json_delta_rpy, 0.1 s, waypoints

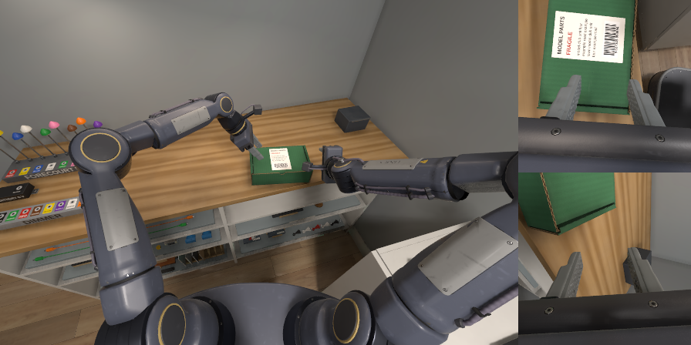R 555 -223 148, 82 0 -57, 57 4 82, 50. L 590 1 150, 4 -53 -85, -100 -7 0, 52. Base. Head 0 50. Camera 51 0 674, 64 0 -77, 0 -100 0

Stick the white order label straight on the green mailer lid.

{"right": {"position": {"x": 0.4, "y": -0.1, "z": -0.2}, "rotation": {"roll": -0.1, "pitch": 0.0, "yaw": 0.4}}, "left": {"position": {"x": -15.7, "y": 78.5, "z": 14.0}, "rotation": {"roll": -0.2, "pitch": 0.3, "yaw": 0.0}, "grip": 0.54}, "base": {"forward": 0.1, "left": -0.1, "turn_left": 0.0}, "head": {"pan": -0.4, "tilt": 0.0}}
